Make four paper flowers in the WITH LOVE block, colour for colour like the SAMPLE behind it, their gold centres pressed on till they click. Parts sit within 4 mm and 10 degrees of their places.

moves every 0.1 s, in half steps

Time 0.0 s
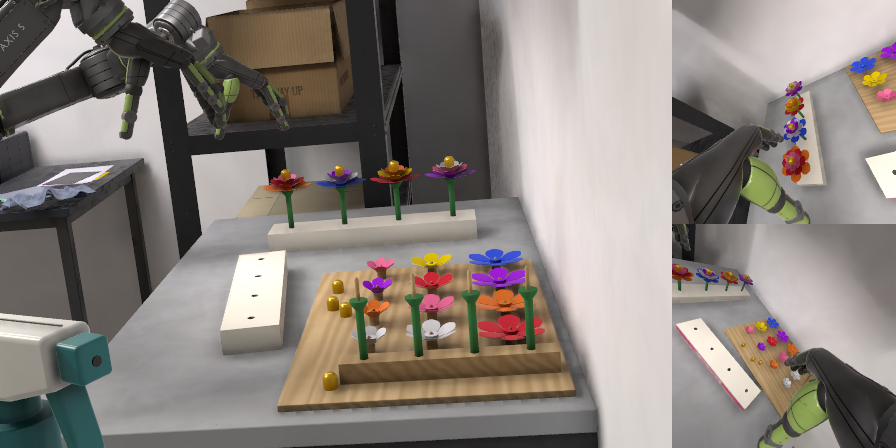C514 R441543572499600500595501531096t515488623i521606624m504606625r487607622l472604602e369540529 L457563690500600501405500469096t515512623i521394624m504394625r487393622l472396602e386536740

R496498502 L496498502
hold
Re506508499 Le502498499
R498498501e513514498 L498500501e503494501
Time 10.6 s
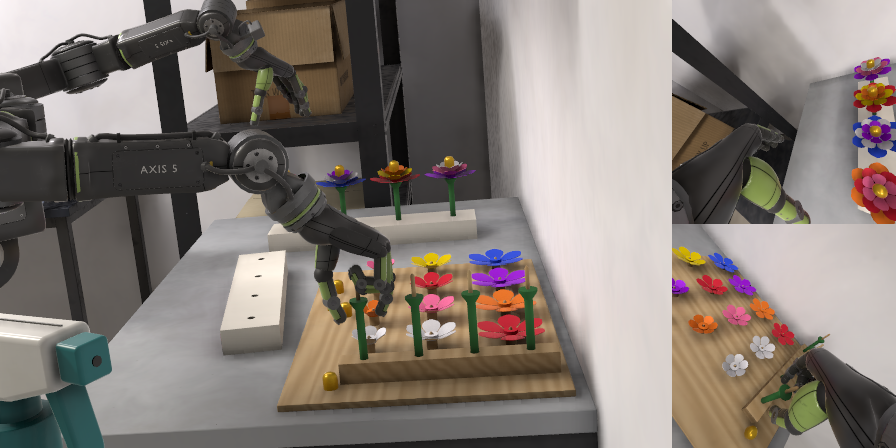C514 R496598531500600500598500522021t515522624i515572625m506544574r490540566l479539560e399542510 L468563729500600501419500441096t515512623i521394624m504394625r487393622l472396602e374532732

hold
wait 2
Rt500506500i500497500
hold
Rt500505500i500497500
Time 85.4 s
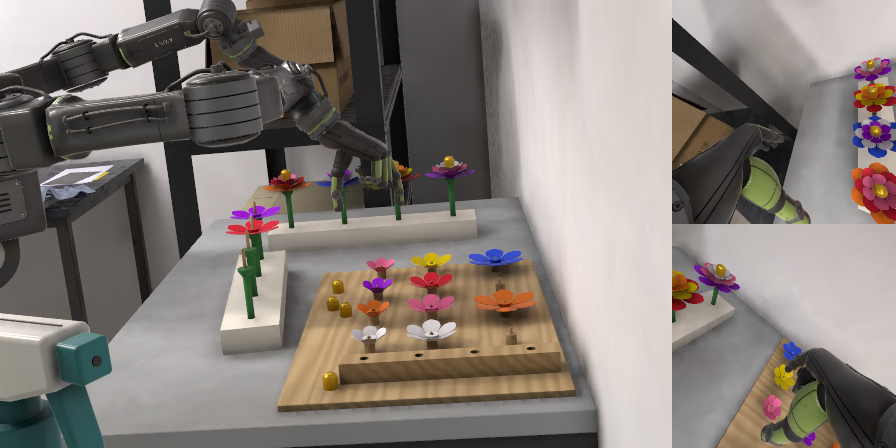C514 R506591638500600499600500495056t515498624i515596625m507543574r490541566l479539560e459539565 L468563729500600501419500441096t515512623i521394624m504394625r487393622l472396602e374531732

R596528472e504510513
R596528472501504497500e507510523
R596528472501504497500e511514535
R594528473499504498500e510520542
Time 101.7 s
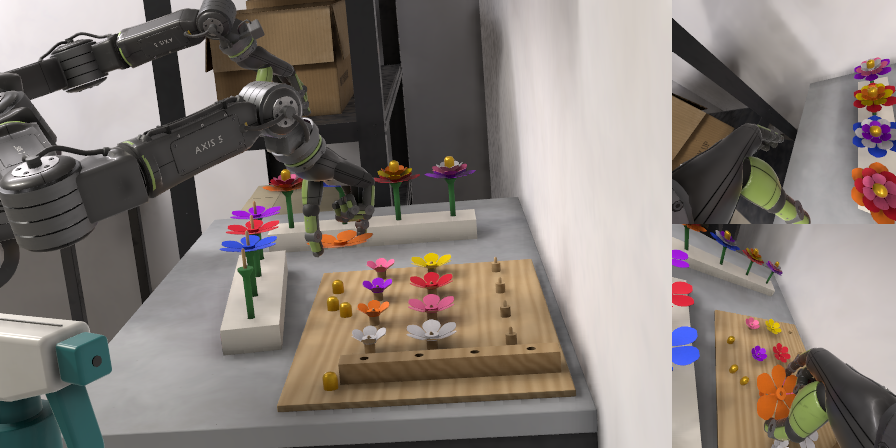C514 R489587576501600500571499570043t515507624i515587625m507543570r490540563l478539557e414554516 L468563729500600501419500441096t515512623i521394624m504394625r487393622l472396602e374531732

R416472506501464502500
R411470506501464502500e465526493
R416472506498468501500
R431480505498478501500
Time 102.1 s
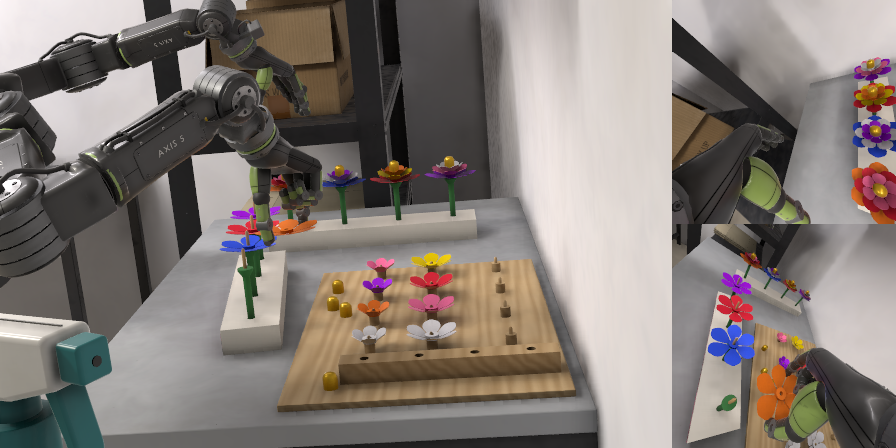C514 R472582577501600499552500585043t515507624i515587625m507543570r490540563l478539557e405559513 L468563729500600501419500441096t515512623i521394624m504394625r487393622l472396602e374531732

R455488504501486502500
R480494501
R494496501
hold
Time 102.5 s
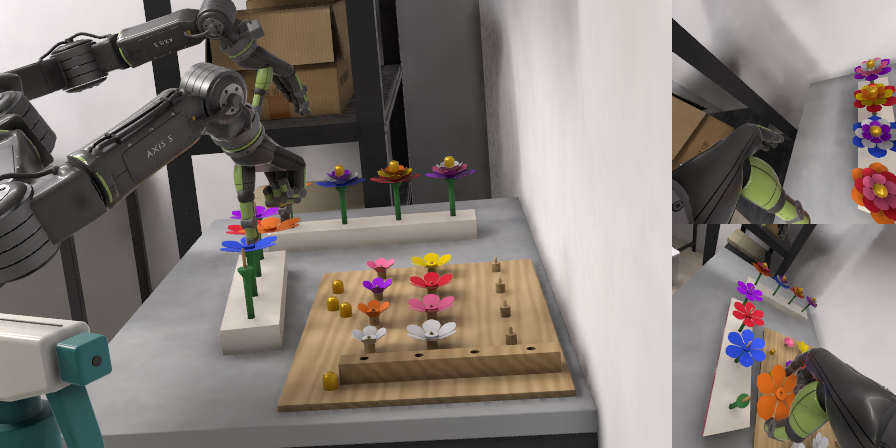C514 R468581577501600500548499587043t515507624i515587625m507543570r490540563l478539557e403560513 L468563729500600501419500441096t515512623i521394624m504394625r487393622l472396602e374531732

hold
R476502501
R453506501501500502500
R449510501503502501500e455524495
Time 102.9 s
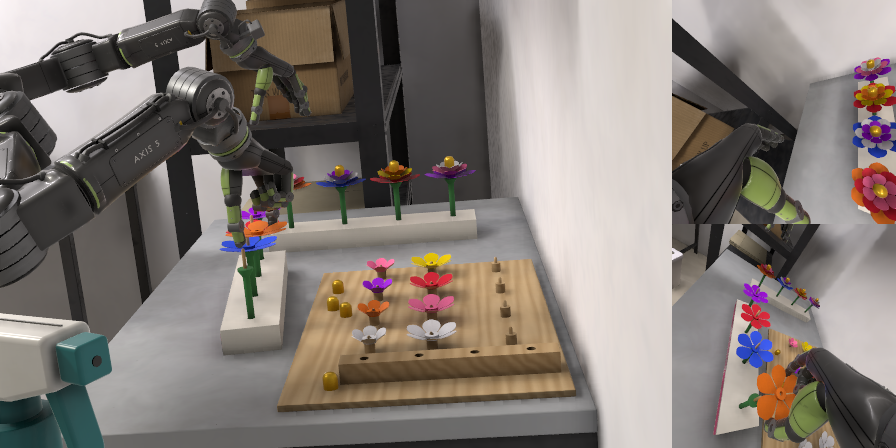C514 R462582577500600501549499587043t515507624i515587625m507543570r490540563l478539557e399561512 L468563729500600501419500441096t515512623i521394624m504394625r487393622l472396602e374531732

R457512499e462524499
R475514499
R492514502
R498514501
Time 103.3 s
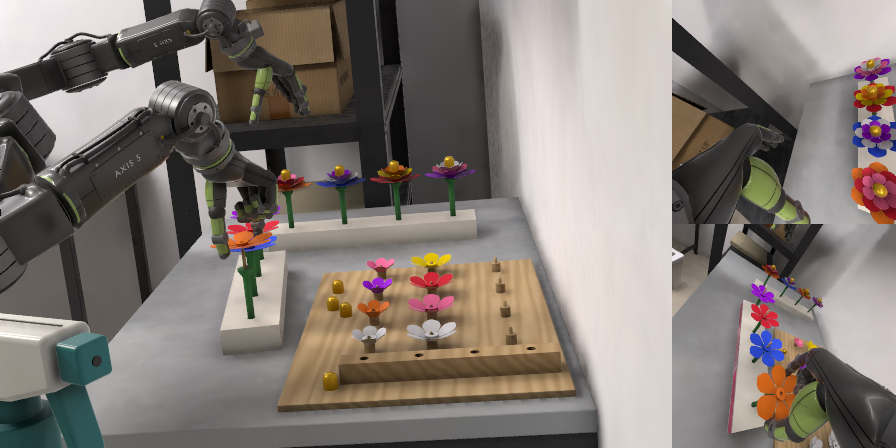C514 R458586577500600502549499587043t515507624i515587625m507543570r490540563l478539557e393565512 L468562729500600501419500441096t515512623i521394624m504394625r487393622l472396602e374531732

R498514501
R496518502
R496522500
R497522499
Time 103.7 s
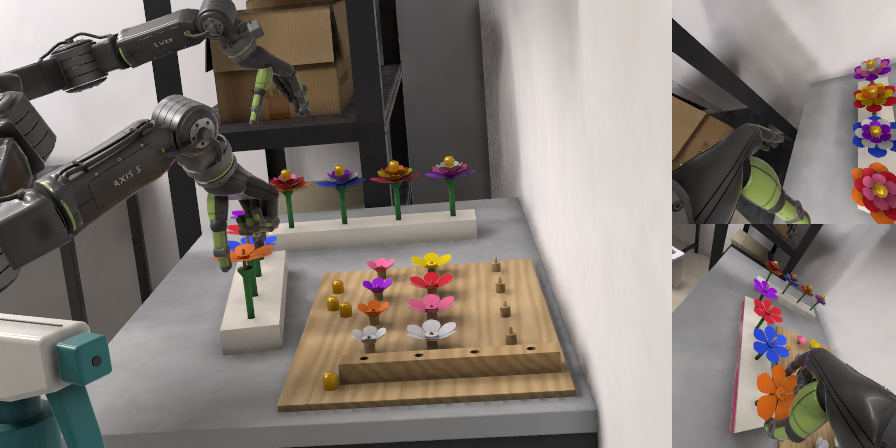C514 R458590577500600501549499587043t515507624i515587625m507543570r490540563l478539557e391565512 L468563729500600501419500441096t515512623i521394624m504394625r487393622l472396602e374531732

R498520501
R498512501
hold
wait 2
Rt500502500i501499500
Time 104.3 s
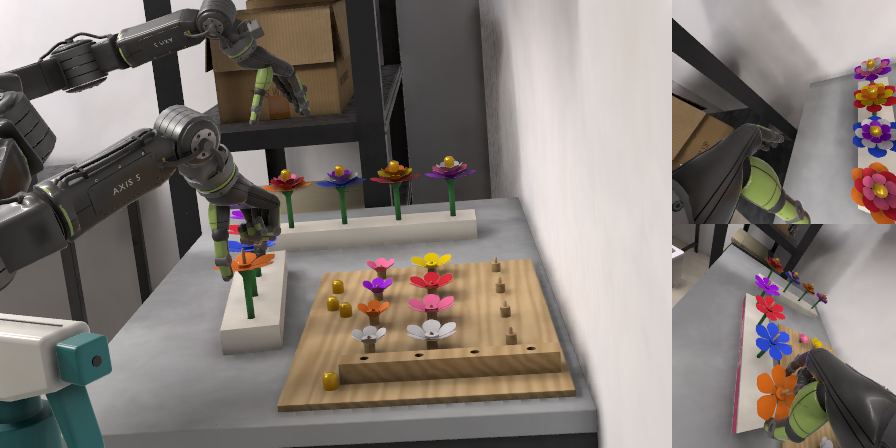C514 R458593577500600502549499587043t515507624i515587625m507543570r490540563l478539557e390565512 L468563729500600501419500441096t515512623i521394624m504394625r487393622l472396602e374531732

R497496499t499500500i500499500
Rt500498500i500502500
R498496501t500495500i499504500
Rt501491500i500510500m500500501r500500501l500500501
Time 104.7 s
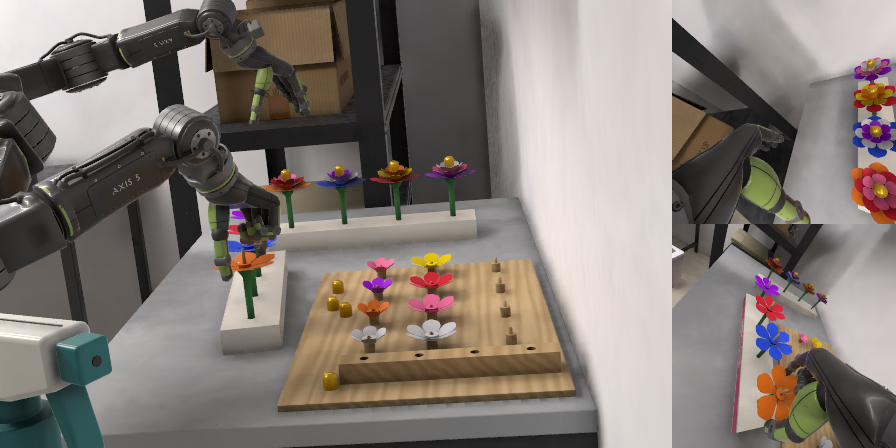C514 R458593577500600502549499587047t515504624i515589625m507543570r490540563l478539557e390565512 L468563729500600501419500441096t515512623i521394624m504394625r487393622l472396602e374531732

Ri500508500m500500502r500500502
Rt500496500i500504500m500500503l500500502
Rr500500502
R496496500i500499500
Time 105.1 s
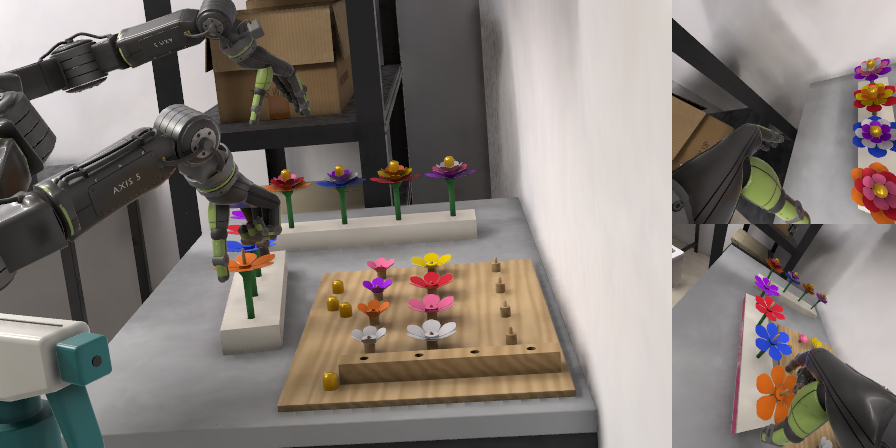C514 R458592577500600502549499587058t515497624i515597625m507543573r490540566l478539559e390565512 L468563729500600501419500441096t515512623i521394624m504394625r487393622l472396602e374531732

R496492500m500500501e501504502
R498486501e505506502
R498478501
R502472499500502500500
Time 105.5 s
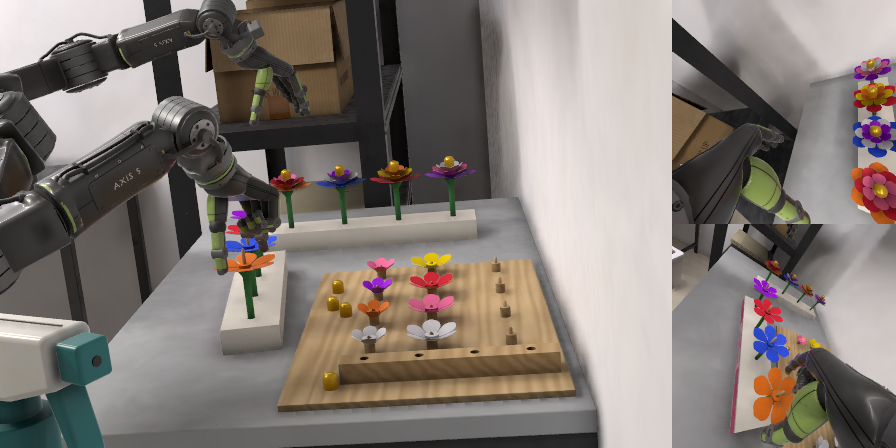C514 R458589577500600502549499587057t515497624i515596625m507543574r490540566l478539559e391565512 L468563729500600501419500441096t515512623i521394624m504394625r487393622l472396602e374531732

R511464495500506500500
R530470485500514500500
R554488473500524500500e526490503
R566502467498532501500e526492503
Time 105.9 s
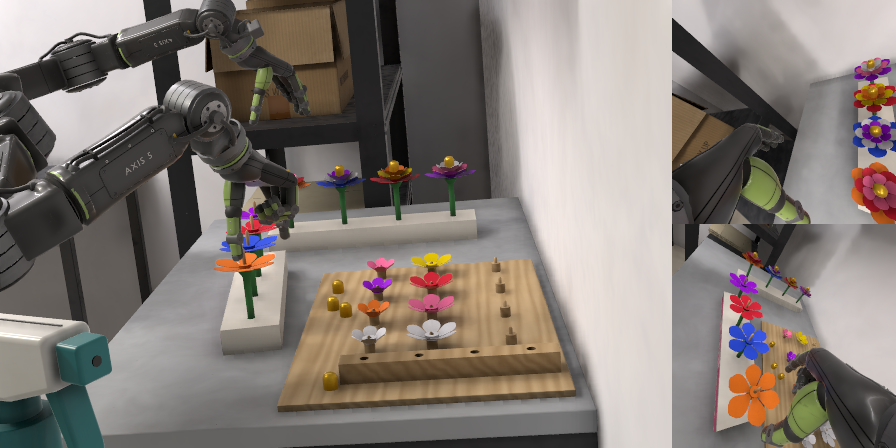C514 R467585573500600502561499579057t515497624i515596625m507543574r490540566l478539559e396563512 L468562729500600501419500441096t515512623i521394624m504394625r487393622l472396602e374531732

R565510470498536501500
R560514472499536498500
R554516473499536498500
R550518475499536498500
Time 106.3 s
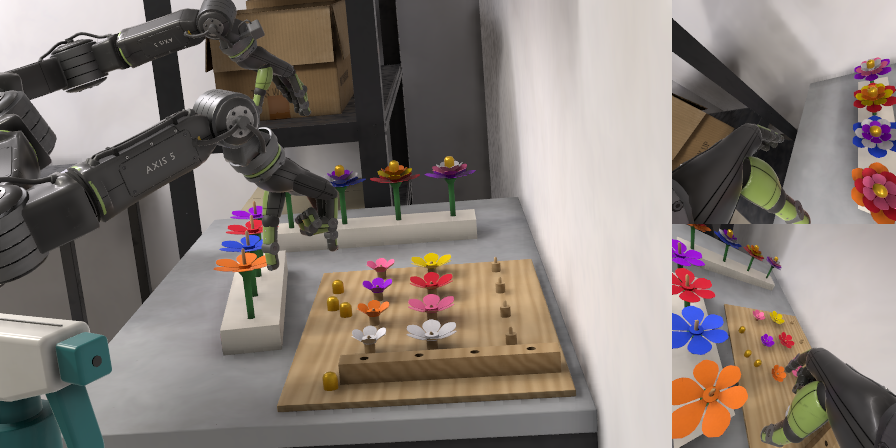C514 R481589567499600501580500560057t515497624i515596625m507543574r490540566l478539559e400560512 L468563729500600501419500441096t515512623i521394624m504394625r487393622l472396602e374531732

R551520477499536498500e520494504
R551520477499534498500e522494504
R552518474499536498500e528490506
R550518475499536498500e528488506
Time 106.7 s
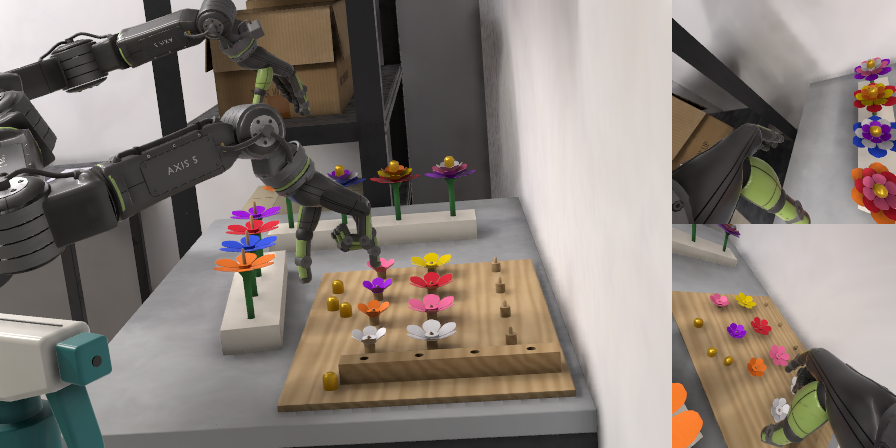C514 R493594561499600501593500537057t515497624i515596625m507543574r490540566l478539559e405558513 L468563729500600501419500441096t515512623i521394624m504394625r487393622l472396602e374531732

R550518475499536498500e530486507
R552518474499534498500e533482508
R555520475499534498500e539482512
R558522473497534499500e546482517
